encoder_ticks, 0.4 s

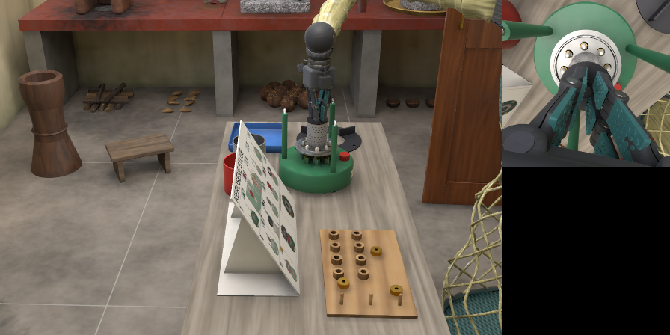R joints 96 56 76 116 89 81 -40, 658 -241 216, 0 0 -100, -99 -17 0, 11. Torso joints 734. Camera 1159 1412 943, -16 -87 -47, -98 19 -2
3142,2685,2913,3372,3062,2964,1596,11,734

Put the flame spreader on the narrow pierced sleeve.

3140,2685,2911,3371,3060,2962,1595,0,734
